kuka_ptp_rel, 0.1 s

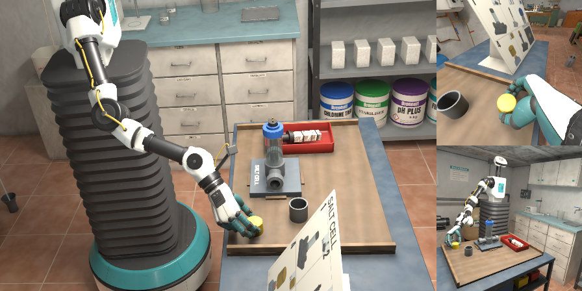R joints 11 41 55 1 -34 106, 465 -686 39, 62 0 -79, 0 -100 0, 38, tips 15 19 124, 24 72 125, 6 72 125, -10 40 61, -21 40 55. Torso joints 436. Base. Camera 439 -1656 949, -3 83 -56, 99 -2 -10

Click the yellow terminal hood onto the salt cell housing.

GRIP(23.0)
SET_thumb({thumb_x -1.1, thumb_y -4.1, thumb_z 2.0})
SET_index({index_x 0.3, index_y 1.9, index_z 1.0})
SET_middle({middle_x 0.1, middle_y 2.0, middle_z 1.0})
SET_little({little_x 0.1, little_y -0.2, little_z -1.2})
